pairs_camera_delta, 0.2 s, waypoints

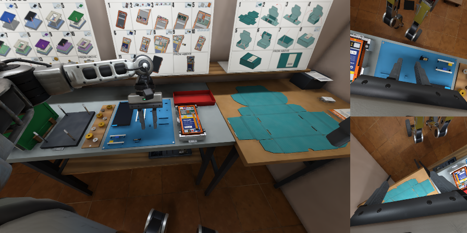R 317 44 183, 0 71 71, -97 -18 18, 110. L -98 34 464, 3 93 35, -99 6 -8, 33. Base. Head 15 45. Camera 407, 0 -71 -71

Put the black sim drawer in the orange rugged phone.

R: position x=+0 y=+0 z=+0 rotation rx=+0.0 ry=+0.1 rz=-0.1 | L: position x=-37 y=+20 z=-9 rotation rx=-5.0 ry=+0.0 rz=-0.4 | base forward=+0 left=+0 turn_left=+0.0
